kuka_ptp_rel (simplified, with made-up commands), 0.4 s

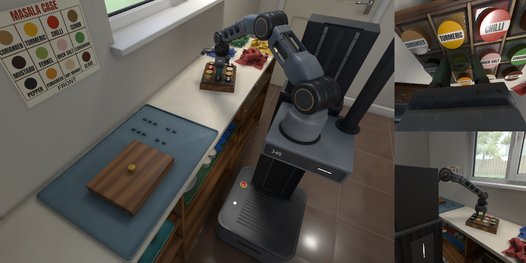R joints 123 56 66 0 57 -52, -258 -489 70, 0 -1 -100, -95 -32 0, 43. Torso joints 541. Base. Camera 827 -52 703, -64 -34 -69, -48 88 2

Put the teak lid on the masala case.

PTP_REL {A1 -3.60, A2 -7.75, A3 9.16, A4 0.61, A5 -2.06, A6 4.40}
